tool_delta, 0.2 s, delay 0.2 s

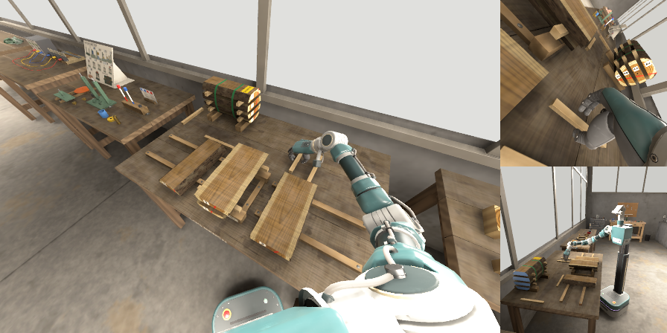R 233 608 552, 10 97 21, -85 -3 53, 35, tips 15 22 124, 23 72 125, 6 72 125, -10 41 66, -22 39 60. Base. Head -15 50. Camera 649, 0 77 64, 100 0 0

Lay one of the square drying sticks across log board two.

R504506524500500501465t500513500i500486500m500486500r500500499l501500500 B500500500 E500500
